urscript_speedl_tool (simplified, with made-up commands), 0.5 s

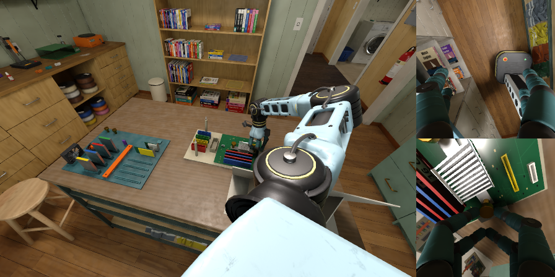R 251 584 536, 15 98 -16, 72 0 70, 19, tips 18 -16 130, 19 19 131, -19 6 127, -19 -6 127. L -409 428 -232, 0 100 0, 58 0 82, 112, tips 19 66 131, 19 -66 131, -19 -66 131, -19 66 131. Base. Head -55 44. Camera 659, 0 70 72, 100 0 0

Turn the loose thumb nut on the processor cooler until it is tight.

right: speedl(in_tool([0.017, -0.029, -0.004, 0.46, 0.00, 2.05]), a=5)
right: rq_move(246)
right: set_thumb([-0.001, 0.002, 0.001])
right: set_index([0.000, -0.002, 0.000])
right: set_middle([0.000, 0.000, 0.000])
right: set_ring([0.000, 0.000, 0.000])
left: speedl(in_tool([0.000, 0.001, 0.000, 0.00, 0.00, 0.00]), a=5)
left: rq_move(0)
left: set_thumb([0.000, 0.000, 0.000])
left: set_index([0.000, 0.000, 0.000])
left: set_middle([0.000, 0.000, 0.000])
left: set_ring([0.000, 0.000, 0.000])
set_base([0.000, 0.000, 0.000])
set_head([0.00, 0.00])
